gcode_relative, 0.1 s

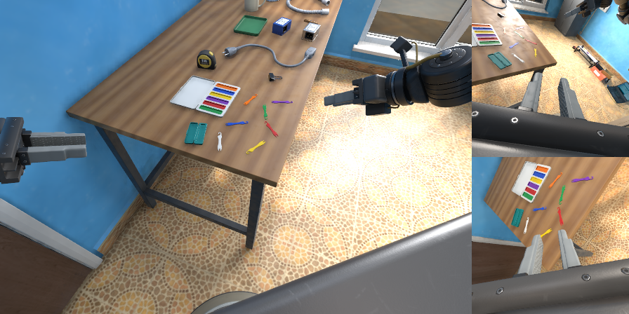R 467 -379 194, 65 40 -65, 14 -90 -42, 25. L 456 149 245, 8 -93 -36, -97 -15 17, 25. Camera 120 -23 561, 57 -19 -80, -32 -95 0

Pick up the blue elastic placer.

T1 G91 G1 X6.3 Y5.0 Z-3.2 A1.9 B2.7 C-1.9 S24.6
T2 G91 G1 X1.6 Y-2.3 Z-0.3 A0.5 B0.1 C0.3 S25.4
